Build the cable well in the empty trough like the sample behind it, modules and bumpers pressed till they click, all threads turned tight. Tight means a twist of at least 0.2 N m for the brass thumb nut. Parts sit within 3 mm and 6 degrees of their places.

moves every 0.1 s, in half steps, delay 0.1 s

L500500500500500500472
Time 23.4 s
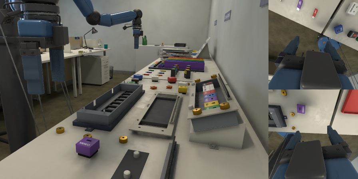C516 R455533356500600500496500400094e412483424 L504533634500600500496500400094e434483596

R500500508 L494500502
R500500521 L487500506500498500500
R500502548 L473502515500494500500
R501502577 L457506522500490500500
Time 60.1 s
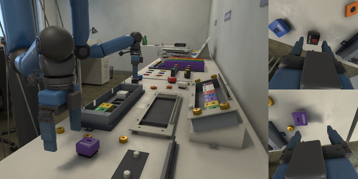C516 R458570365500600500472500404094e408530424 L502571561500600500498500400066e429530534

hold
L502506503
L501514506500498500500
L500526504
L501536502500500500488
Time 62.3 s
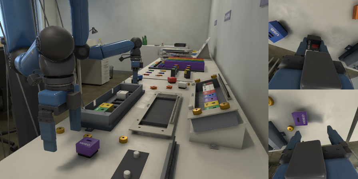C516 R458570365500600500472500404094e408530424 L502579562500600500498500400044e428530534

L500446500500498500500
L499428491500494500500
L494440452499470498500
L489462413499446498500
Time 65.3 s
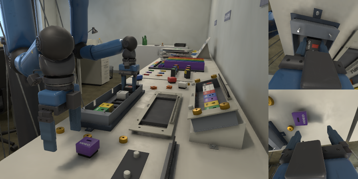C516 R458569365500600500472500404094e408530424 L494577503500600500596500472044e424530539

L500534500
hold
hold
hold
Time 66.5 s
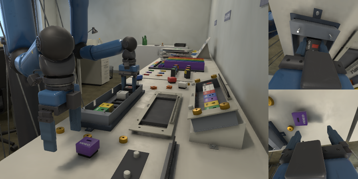C516 R458570365500600500472500404094e408530424 L494577503500600500596500472044e424530539

hold
L502496499
L500486500
L499470503500502500509
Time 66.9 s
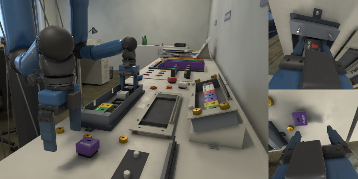C516 R458569365500600500472500404094e408530424 L495577503500600500596500472057e424530539

L501450513500504500500
L504438530500506500500
L510460571500516500500
L517490609500524500500
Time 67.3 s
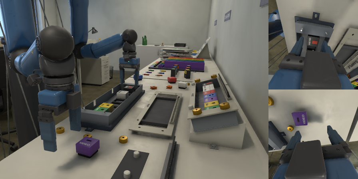C516 R458570365500600500472500404094e408530424 L495567507500600500595500469066e425530538

L518506627500528500500
L519510629501528502500
L516512628503528501500
L519512629502528499500
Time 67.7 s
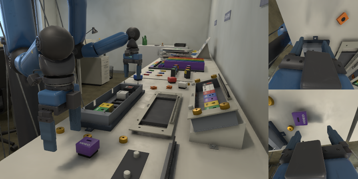C516 R458569365500600500472500404094e408530424 L499566533500600499587500451066e422530535

L519514629502528499500
L519514629503528501500
L519512629503528501500
L518512627502528499500
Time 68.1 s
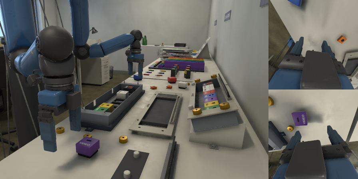C516 R458570365500600500472500404094e408530424 L503569561500600499575499434066e430530535

L517510613502526499500
L513508595503520501500
L510506567503514501500
L505504539502510499500
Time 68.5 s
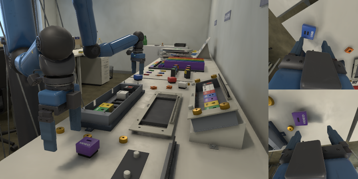C516 R458569365500600500472500404094e408530424 L506571585500600499561499421066e442530542

L501502518
hold
hold
hold
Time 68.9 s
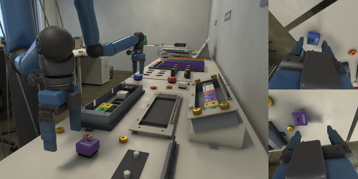C516 R458570365500600500472500404094e408530424 L507571591500600500558499418066e444529544

hold
hold
L502508499
L502516499501498502500
L500526500
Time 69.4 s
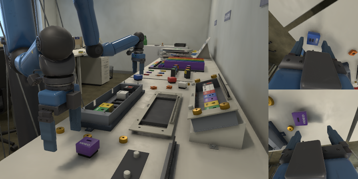C516 R458570365500600500472500404094e408530424 L507572591500600500558500418066e444529544

L500532500500500500488
L500528500
L500518500
L500510500
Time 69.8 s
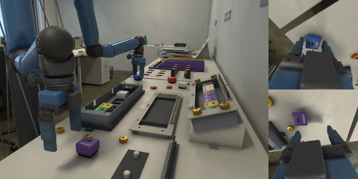C516 R458570365500600500472500404094e408530424 L507578591500600500558500419063e443529544

hold
hold
L500498500500500500460
L500498500500500500460
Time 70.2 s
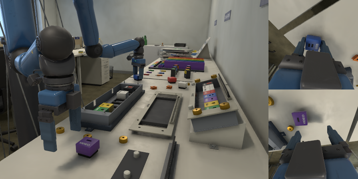C516 R458570365500600500472500404094e408530424 L507580591500600500558500419054e443529544

L500498500500500500490
L500500500500500500490
L500500500500500500490
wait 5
L498486501
L500468500
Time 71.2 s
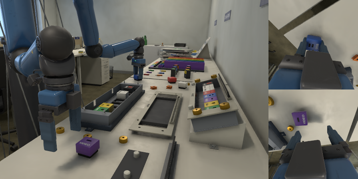C516 R458570365500600500472500404094e408530424 L507580591500600500558500419044e443529544

L500444496500502500500
L498428485500508500500
L488442444500530500500
L481468402500552500500
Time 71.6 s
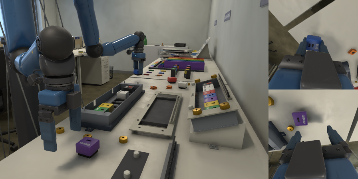C516 R458570365500600500472500404094e408530424 L507568589500600500556500417044e444529544

L476486379501562497500
L474492376501566497500
L473496374499568498500
L475498373500568500500
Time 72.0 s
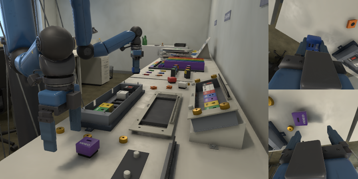C516 R458570365500600500472500404094e408530424 L503564568502600501521501402044e432530535

L476496375500568500500
L476496375497568499500
L476498375497568499500
L475498373497568499500
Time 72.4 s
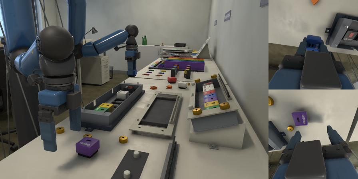C516 R458570365500600500472500404094e408530424 L497562537503600501464502407044e420530535

L473498374497568499500
L475498373497570499500
L475498373497568499500
L475498373499568498500
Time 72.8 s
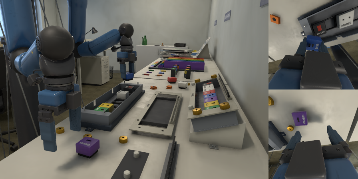C516 R458570365500600500472500404094e408530424 L492562509504600499422503438044e420529540

L475500373499568498500
L475500373498568501500
L476500375498566501500
L476500379500564500500
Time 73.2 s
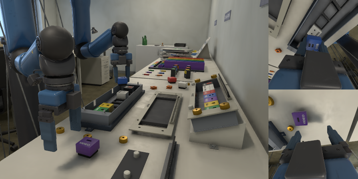C516 R458570365500600500472500404094e408530424 L487561485504600498402504478044e431530536

L478508399504554502500
L483516426506540506500
L491524461505522504500
L497526488501508502500
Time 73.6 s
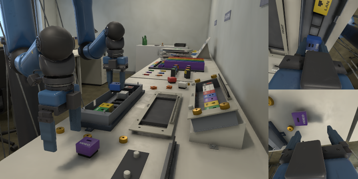C516 R458570365500600500472500404094e408530424 L482563459501600499403501525044e439529523

L500518500
L499506503
hold
hold
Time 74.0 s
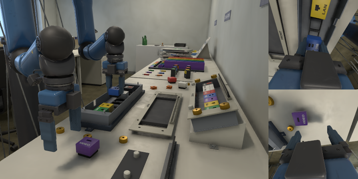C516 R458570365500600500472500404094e408530424 L481567458500600500404500528044e440529523

hold
L500508500
L498518501
L498524501
